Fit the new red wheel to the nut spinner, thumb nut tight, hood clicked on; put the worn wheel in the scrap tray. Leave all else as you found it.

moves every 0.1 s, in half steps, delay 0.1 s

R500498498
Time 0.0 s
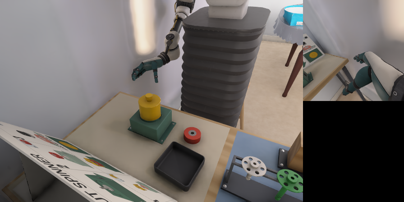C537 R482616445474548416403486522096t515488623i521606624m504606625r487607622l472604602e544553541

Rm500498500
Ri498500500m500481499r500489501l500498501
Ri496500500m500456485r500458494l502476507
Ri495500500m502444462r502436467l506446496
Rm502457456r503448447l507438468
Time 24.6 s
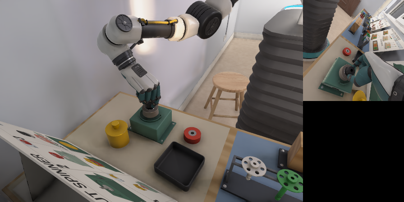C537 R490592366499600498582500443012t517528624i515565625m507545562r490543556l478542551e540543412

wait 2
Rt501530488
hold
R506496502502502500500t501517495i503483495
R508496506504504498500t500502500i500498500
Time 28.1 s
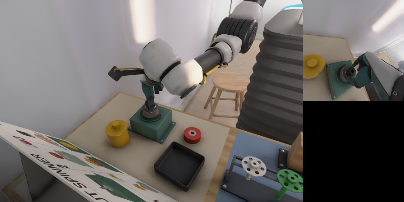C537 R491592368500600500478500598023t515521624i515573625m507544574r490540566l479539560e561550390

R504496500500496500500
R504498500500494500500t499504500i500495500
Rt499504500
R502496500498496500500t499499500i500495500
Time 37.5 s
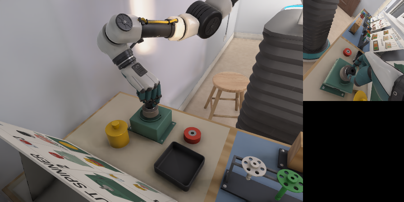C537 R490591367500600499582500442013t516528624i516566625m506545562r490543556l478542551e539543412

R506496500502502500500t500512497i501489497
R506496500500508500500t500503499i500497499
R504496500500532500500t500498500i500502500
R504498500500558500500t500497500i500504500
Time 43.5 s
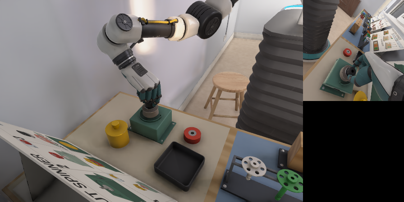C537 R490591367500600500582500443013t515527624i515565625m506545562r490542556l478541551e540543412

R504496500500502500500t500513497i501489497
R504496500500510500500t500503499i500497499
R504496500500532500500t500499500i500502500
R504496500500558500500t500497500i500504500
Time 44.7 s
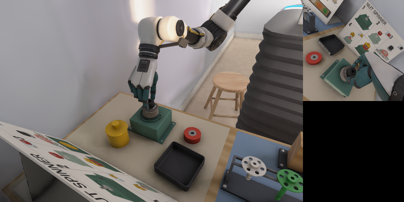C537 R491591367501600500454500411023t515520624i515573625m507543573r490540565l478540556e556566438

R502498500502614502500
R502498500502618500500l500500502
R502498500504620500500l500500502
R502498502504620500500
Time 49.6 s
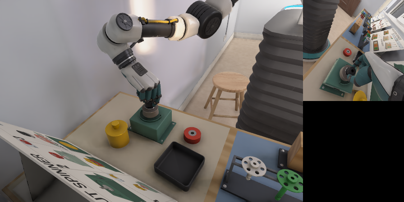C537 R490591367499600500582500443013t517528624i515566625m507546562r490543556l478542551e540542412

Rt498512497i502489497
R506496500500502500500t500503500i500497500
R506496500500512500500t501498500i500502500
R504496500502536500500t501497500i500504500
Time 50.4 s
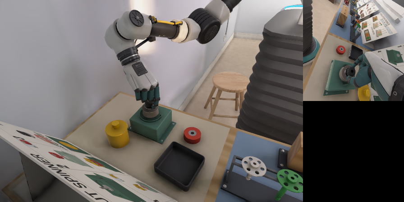C537 R490591367499600501553501415020t517523625i515571625m507546562r490543556l478542551e543552424

R504496500498612500500t499498500i500501500m500499505r500500503l500500503
R502498500498612500500m500498507r500498506l500499504
R502498500498612500500t498499500m500498507r500498504l501497504
R502498500500612500500i500501501m499499507r500498505l501498505
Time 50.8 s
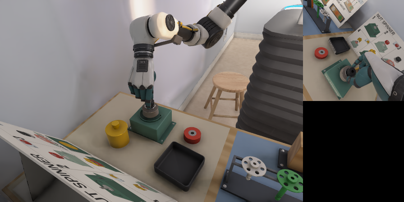C537 R490591367500600500479500402022t517521625i515571625m507544567r490543559l478541553e553564438

R502498500500614500500r500499505l500500503
R502498500502616500500i500501500l500500503
R502498500502618500500
R502498500504618500500
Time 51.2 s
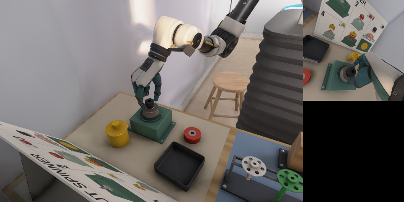C537 R490591367501600499415500447022t515521625i515573626m506543573r490540565l478540558e567572429

R502498500504618500500m500500501l501500501
R504498500504620500500
R504496500504620500500
R504496500504620500500
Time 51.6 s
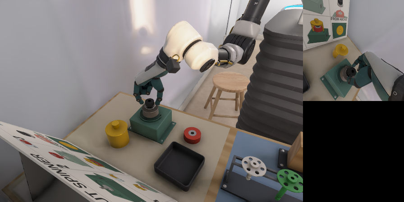C537 R490591367500600498404501527023t515521625i515573625m506543574r490540566l479539559e573569409

R504496500504618500500
R504496500502608498500
R504494502502590498500
R504492504502558500500
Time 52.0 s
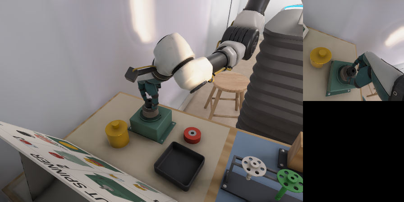C537 R490591367500600499453501588023t515521625i515573625m506543574r490541566l479539559e565556394

R504494502502526500500
hold
R504496500
hold
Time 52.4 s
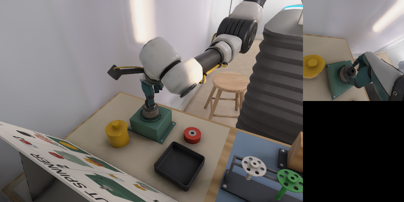C537 R491591367500600500478500598023t515521625i515573625m506543574r490541566l479539559e561550390

Rt500506500i500496500
R502496500500498500500
R502496500500496500500i500496500
R504496500500496500500t500505500i500496500
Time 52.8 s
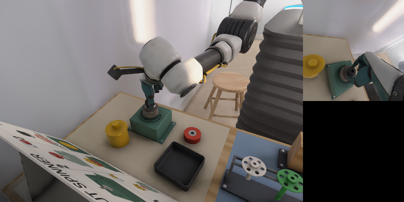C537 R490591367500600500477500597017t515525625i515570625m506543574r490541566l479539559e561550390

R504496500500496500500t500500499i500496500
R504498502500496500500t500499500i500496500
R502498502500494500500t500506499i500496499
R502496502500492500500t501514497i501490497m500500497r500500497l500500498
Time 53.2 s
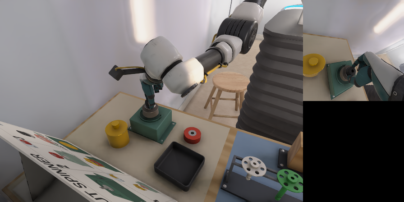C537 R491591367500600500474500597016t515525624i515568626m506543574r490541566l479539559e561550391

R504496500500484502500t502521494i502484495
R502496500498462502500i502484495m500500497r500500497l500500497
R502496500498436500500i502484495m500500497r500500497
R502496500500410500500t501518495m500500497r500500497l501501498
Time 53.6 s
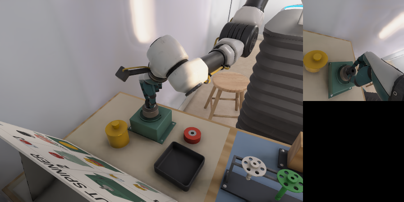C537 R491591367500600500456500590012t516528624i515567625m506543571r490540563l479540557e564554393

R502496500500392502500i503483495m500500497r500500497l501501498
R502496500500384502500m500500497r500500497l500501498
R500496500500384500500
R500496500500384500500m500500497r500501497l500500498
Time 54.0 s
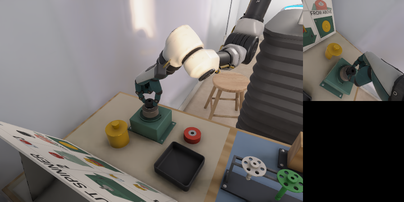C537 R491591367500600500407500536012t516528624i516567625m506543567r490540559l479541554e572567405

R500496498500384502500
R502496498500384502500i502484495m500501497l500501498
R502496498498384500500
R502496498498386498500t500519494r499501499
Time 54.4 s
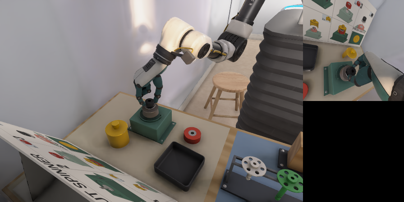C537 R490591367500600501410500457012t516528624i515566625m506544564r490541557l478541552e571573423

R502496498500388498500
R502496498500386498500
R502496496498386498500
R504496498498388498500
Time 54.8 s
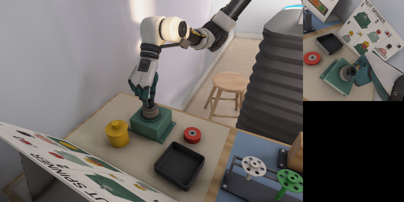C537 R490591367499600501469501405013t515528624i515566625m506544563r490542556l478542552e557567437

R504496498498390498500
R504496498500388498500
R502496498500390498500
R504496498500400498500
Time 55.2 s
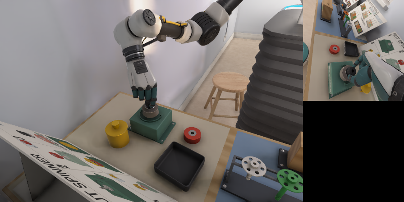C537 R490591367499600500545501411013t515528624i515566625m506544563r490542556l478542552e545556430

R506496498500416498500
R506494500502448498500
R506494500502478500500
hold
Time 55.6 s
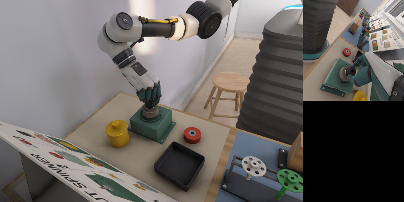C537 R490591367500600500581500442013t516528624i515566625m506544563r490542556l478542552e540543413

hold
R506496500502504500500t499516496i502487497m500501499r500501499l500500499
R506496498502510500500t500506499i501495499m500501500
R504496498500532500500t500499500i500501500m500499500r500499500l500500501
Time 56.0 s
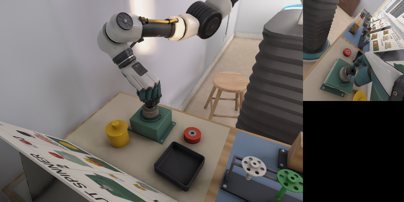C537 R490591367500600500581500442013t516527624i515566625m506545563r490542556l478542551e540543412

R504496500500558500500t500498500i500503500m500499501r500499501l500500501
R504496502500582498500t500496500i500505500
R504498502500598498500
R504498502500608500500i500502500
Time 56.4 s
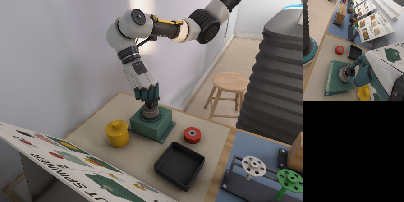C537 R490591367500600500549500413019t516523625i515570625m506544564r490542557l478542552e543551423

R504498502500612500500t500498499m500500503r500500502l500500501
R504496500498612500500i499501500m500500506r500500504l501498505
R502498500498612500500t499499500m500499507r500499503l501499504
R502498500500614502500m500500506r500499506
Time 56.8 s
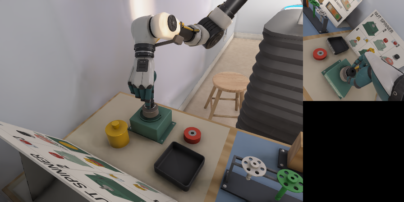C537 R491591367501600500473500404022t516521624i515571625m506544568r490541560l478540555e552563438

R500498500502614502500i500501500m500500502r500499505l500500502
R500498500502616500500m500500502
R502498500502618500500m500500502r500500502l500500502
R502498502502618500500r500500501
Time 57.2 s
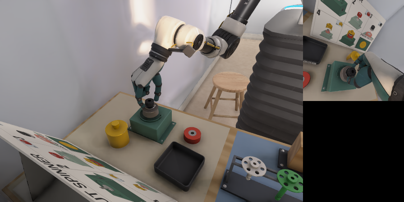C537 R490591367501600499412500452022t515521625i515573625m506543572r490540565l478540557e567572429

R502498502504618500500m500500502r500500501l501500501
R502498500504618500500
R504498500504620500500
R504496500504620500500l500499501
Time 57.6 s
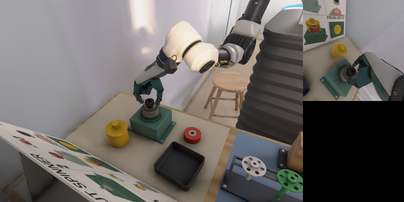C537 R490591367501600498406501533022t515521625i515573625m506543574r490540566l479540559e573570410

R504496500504618500500
R504494500504608500500
R504494502504594500500
R504492504502566500500
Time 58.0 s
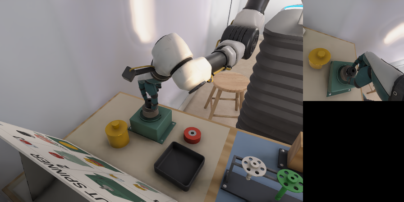C537 R490591367500600500457500590022t515521625i515573625m506543574r490540566l478539559e566557395

R504494502500534500500
hold
hold
hold
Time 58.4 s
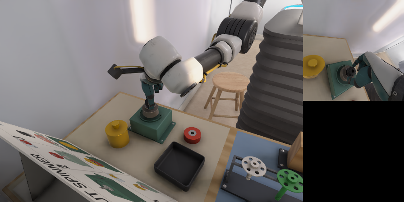C537 R491591367500600500478500598022t515521625i515573625m506543574r490540566l478539559e561550390

R502496500500498500500t500506500i500496501
R502496500500496500500
R502496502500496500500t500506500i500495500
R504496502500496500500t500505500i500493500
R504496502500496500500t500500499i500493500
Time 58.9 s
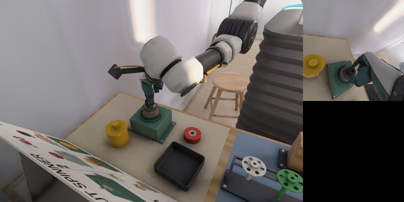C537 R490591367500600500476500597016t515525625i515570626m506543574r490540566l478539559e561550391

R504496500500494500500t500502499i500498499
R504498500500492500500t500509498i501493498m500501499r500500499l501500499
R504496500500486500500t500517496i502487496m500500497r500500497l501500497
R502496500500466500500t501521494i503481494
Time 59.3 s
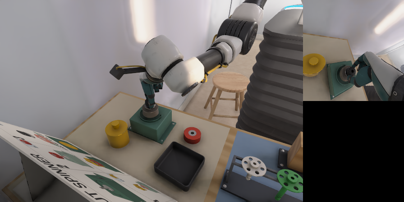C537 R491591368500600500472500596015t516526624i515567626m506543574r490540566l478539559e562551391

R502496500500442500500m500500497r500500497
R502496500500414500500i503481494m500500497r500500497l501500498
R502496500500396502500m500500497l501500498
R502496500500386502500m500500497r500500497l500500498
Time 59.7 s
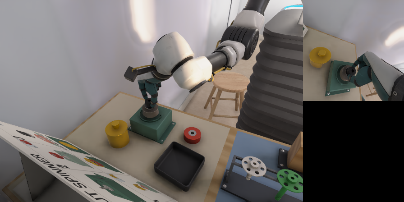C537 R491591367501600500439501579012t516528624i515567625m506543570r490540562l479539556e567560397

R500496500500384500500m500500497r500500497l500500498
R500496500500384500500
R500496500498384502500m500500497r500501497l500501498
R502496498498384502500
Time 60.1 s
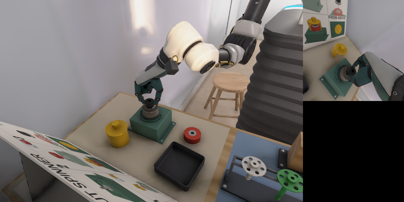C537 R490591368501600500401501510012t516528624i515566625m507543566r490540559l479540554e573571412

R502496498500384500500
R502496498500386500500t500519494m500501498r500501499l500501499
R502494498500388498500
R502494498498386498500
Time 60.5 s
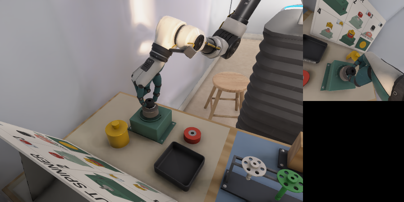C537 R490591367499600501424500435013t516527624i515566625m507544564r490541557l478541552e565571431

R502494498498386498500m500501499r499501499l500501499
R504494498498386498500
R504492498500388498500
R504492498500390498500
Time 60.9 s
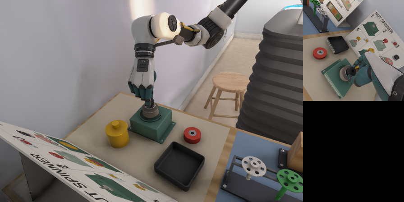C537 R490591367499600501494501400013t516527624i515566625m507545562r490542556l478542551e551562438

R502492498500390498500
R504492500500398498500
R504492500500412500500
R506494502500442500500
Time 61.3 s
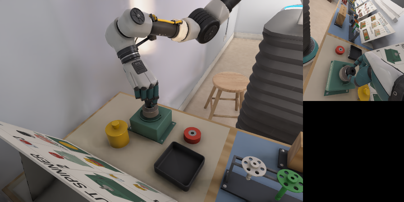C537 R490590367500600500564500423013t515527624i515566625m507545562r490542556l478542551e541549420

R506494502502472500500
hold
hold
hold
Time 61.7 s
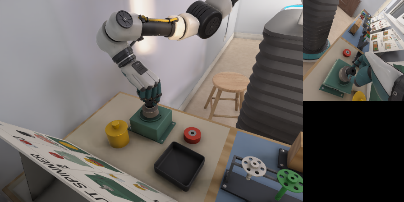C537 R491590367500600500582500443013t515528624i515566625m507545562r490542556l478542551e539543412

hold
R502484502500504500500
R500472506500506500500
R494474516500514500500
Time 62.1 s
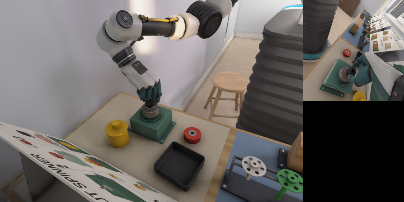C537 R491589367500600500581500442013t515528624i515566625m507545562r490542556l478542551e539543412

R490484524500524500500
R484496532500532500500
R480502536500536500500
R478508538500538500500
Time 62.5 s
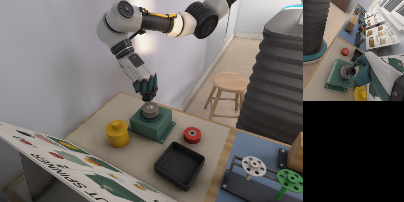C537 R488586371500600500572500430013t515528624i515566625m507545562r490542556l478542551e539545420

R478512540500540500500
R478516540498542500500
R478520538498542500500
R478526540500542500500
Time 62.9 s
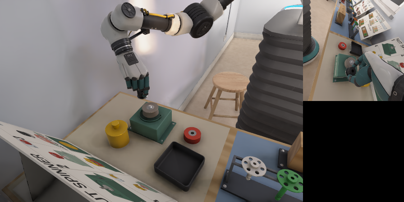C537 R483589379500600500550500413013t515528624i515566625m507545562r490542556l478542551e539549433

R478536540500540500500
R476552540500540502500
R478566536500538502500
R484580528500530502500
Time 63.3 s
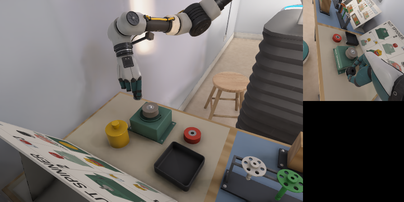C537 R478597387501600500523500403013t515528624i515566625m507545562r490542556l478542551e541551444

R492584518500520502500
R500566508
R502538502
R502516498
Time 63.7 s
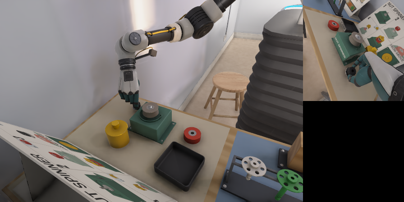C537 R475614392500600500507500400013t515528624i515566625m507545562r490542556l478542551e544554445

R504504500500500500500
hold
hold
hold
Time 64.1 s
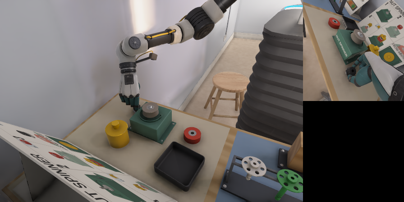C537 R475616392500600500507500400013t515528624i515567625m507545562r490542556l478542551e544555444

Rt500509498i501490498
R502496500t500499500i500499500
Rt500498500i500502500
Rt500496500i500504500
Rt500490500i501510500m500499503r500499502l500499501
Rt500477500i501523500m500499506r500499506l501498505
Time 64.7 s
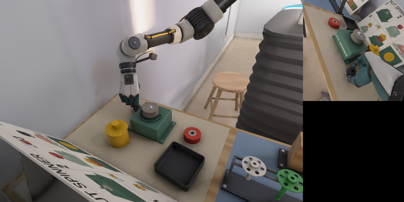C537 R475616392500600500507500400018t515524624i515570626m507545562r490542556l478542551e544555444

Rt500477500i500522500r500500505l500499503
Rt500484500m500500506r500499503l501498505
Rm500500506r500500502l501499504
Rr500500502
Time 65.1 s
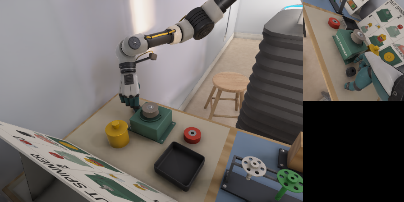C537 R475616392500600500507500400052t515501625i515593626m507544569r490541561l478540556e544555443

Rm500500503r500500502l501499502
R502494502r500500502l500500502
R504482502m500500501r500500502
R504464500r500500502
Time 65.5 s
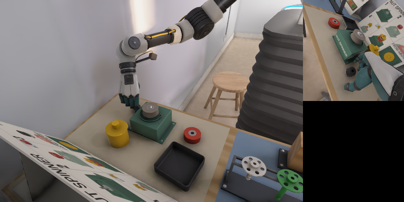C537 R475616392500600500507500400054t515500625i515593626m507544573r490541564l479539559e544555444

R506438496500502500500
R508410488498506496500
R516402476498514488500
R524412460496522480500
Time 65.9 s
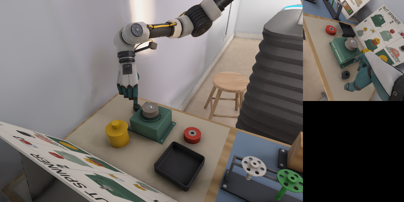C537 R476602390502600499504499400054t515500625i515593626m506544574r490541565l478539560e543553448

R530434450496528476500
R532456446496528474500
R532474446496530474500
R530484448494530474500
